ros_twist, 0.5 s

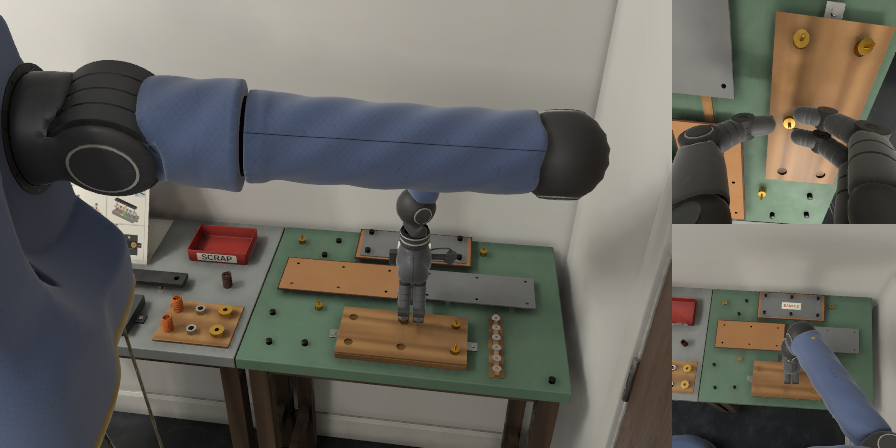R 457 -643 871, 1 0 -100, -100 8 -1, 19, tips 0 -21 159, 15 20 160, -15 20 160. Base. Camera -705 -554 1909, 82 5 -57, 4 -100 -3

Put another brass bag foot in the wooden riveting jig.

twist: {linear: {x: 0.172, y: -0.133, z: -0.001}, angular: {x: -0.09, y: -0.11, z: 0.45}}
gripper: {position: 0.020}
thumb: {thumb_x: 0.000, thumb_y: 0.000, thumb_z: 0.000}
index: {index_x: 0.000, index_y: 0.000, index_z: 0.000}
middle: {middle_x: 0.000, middle_y: 0.002, middle_z: 0.000}
cmd_vel: {linear: {x: 0.000, y: 0.000}, angular: {z: 0.000}}
